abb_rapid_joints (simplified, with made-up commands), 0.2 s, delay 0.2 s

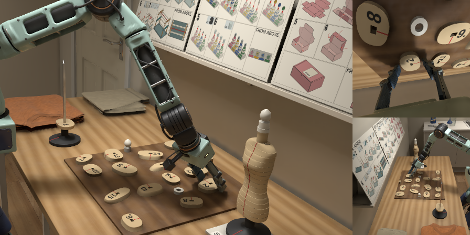R joints 20 58 -23 94 94 42 57, 611 -274 34, 57 14 -81, -23 97 0, 72. Torso joints 394. Base. Camera -115 -1189 634, 51 79 -33, 85 -52 7
MoveAbsJ [20.1,58.3,-22.5,93.8,93.6,41.5,56.7], v10, fine, tool0;
g_MoveTo 71.6;
Set_torso [393.9];
Set_base [0.0,0.0,0.0];

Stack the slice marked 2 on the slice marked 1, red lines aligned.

MoveAbsJ [20.1,58.2,-22.5,94.0,93.7,41.5,56.6], v10, fine, tool0;
g_MoveTo 52.6;
Set_base [0.2,-0.1,0.0];
